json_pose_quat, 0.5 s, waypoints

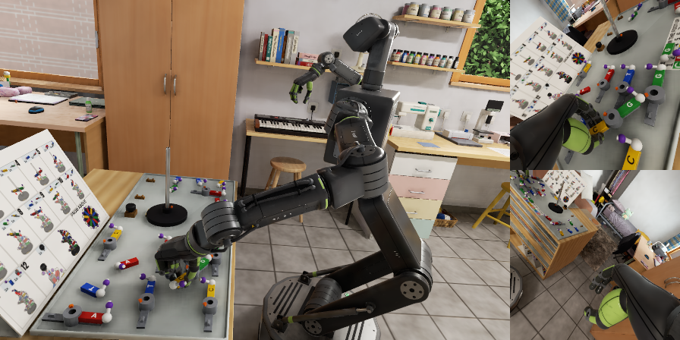R 360 -328 310, 0 0 -100, 70 71 0, 32, tips 15 23 124, 24 70 126, 6 70 125, -10 40 66, -21 39 60. L 235 689 41, 1 1 -100, -100 7 -1, 10, tips 15 -31 124, 24 -57 125, 5 -57 125, -10 -43 56, -22 -42 50. Base. Camera -123 1149 547, 39 -84 -37, -88 -45 11
{"right": {"position": [0.360, -0.328, 0.310], "rotation": [0.002, -0.381, -0.925, -0.001], "gripper": 0.032, "thumb": [0.015, 0.023, 0.124], "index": [0.024, 0.070, 0.126], "middle": [0.006, 0.070, 0.125], "ring": [-0.010, 0.040, 0.066], "little": [-0.021, 0.039, 0.060]}, "left": {"position": [0.235, 0.689, 0.041], "rotation": [0.006, -0.680, 0.733, -0.001], "gripper": 0.010, "thumb": [0.015, -0.031, 0.124], "index": [0.024, -0.057, 0.125], "middle": [0.005, -0.057, 0.125], "ring": [-0.010, -0.043, 0.056], "little": [-0.022, -0.042, 0.050]}, "base": [0.000, 0.000, 0.000]}

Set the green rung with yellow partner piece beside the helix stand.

{"right": {"position": [0.360, -0.329, 0.310], "index": [0.024, 0.071, 0.126], "ring": [-0.010, 0.040, 0.065], "little": [-0.021, 0.039, 0.059]}, "left": {"position": [0.236, 0.688, 0.019], "gripper": 0.000, "thumb": [0.017, -0.055, 0.116], "index": [0.022, -0.047, 0.121], "middle": [0.005, -0.046, 0.119]}}
